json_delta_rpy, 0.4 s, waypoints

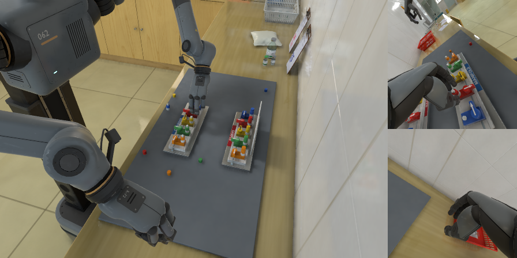R 611 -351 250, 1 1 -100, 100 3 1, 28, tips 17 24 123, 25 68 125, 6 69 124, -13 40 67. L 458 220 80, 0 0 -100, -26 97 0, 23, tips 17 -27 123, 25 -67 125, 6 -66 125, -13 -40 67. Base. Camera 786 -546 755, -29 66 -69, 92 40 0

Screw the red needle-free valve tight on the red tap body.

{"right": {"position": {"x": -0.3, "y": -1.3, "z": -0.2}, "thumb": {"thumb_x": -0.1, "thumb_y": 0.0, "thumb_z": 0.0}, "index": {"index_x": -0.1, "index_y": 0.1, "index_z": 0.0}, "middle": {"middle_x": 0.0, "middle_y": 0.1, "middle_z": 0.0}, "ring": {"ring_x": -0.2, "ring_y": -0.4, "ring_z": -0.2}}, "left": {"position": {"x": 0.4, "y": -2.0, "z": -1.1}, "rotation": {"roll": 0.0, "pitch": -0.1, "yaw": 26.3}, "grip": 0.23, "thumb": {"thumb_x": -0.3, "thumb_y": 0.7, "thumb_z": 0.1}, "index": {"index_x": 0.0, "index_y": 0.2, "index_z": 0.2}, "middle": {"middle_x": 0.0, "middle_y": 0.1, "middle_z": 0.0}, "ring": {"ring_x": -0.2, "ring_y": 0.0, "ring_z": 0.1}}}
